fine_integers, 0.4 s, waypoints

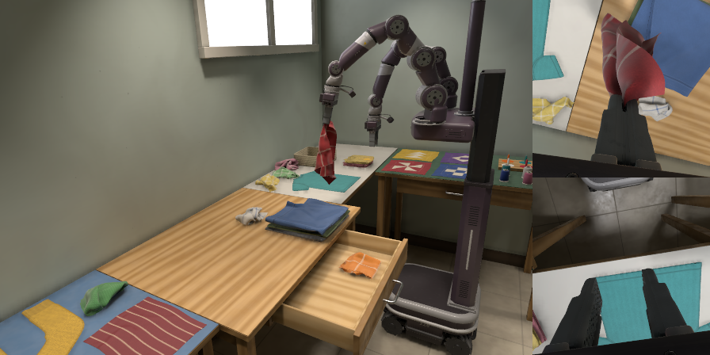R 349 -24 1014, 1 0 -100, -2 100 0, 41. L 448 359 1200, 17 7 -98, -18 98 4, 2. Base. Camera -184 1817 1485, 53 -79 -32, -84 -54 -7
34919,-2426,101421,-259,31352,13,4113,44842,35924,120011,-2691,29515,819,232,0,0,0

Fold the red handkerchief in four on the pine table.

35525,-2640,101204,-254,31426,42,4113,45554,35667,119819,-2688,29573,843,507,18,1511,0
